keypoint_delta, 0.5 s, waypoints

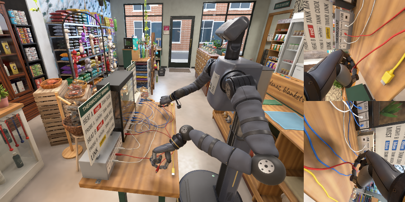R 99 592 1192, -7 78 62, -99 0 -11, 0, tips 17 36 106, 20 58 108, 6 43 67, -10 40 59, -21 40 53. L 27 591 521, -22 78 -59, 93 -1 -36, 1, tips 17 -35 106, 18 -57 108, 6 -44 67, -9 -40 59, -21 -40 54. Base. Camera 1526, 0 41 91, 100 0 0

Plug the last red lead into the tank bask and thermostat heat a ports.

R473487423449499494445499476t502516491i501485490m500501496r500501497l500501498 L480488488445499524459499531t503481488i504517488m500499497r500499497l500499498 B500500500
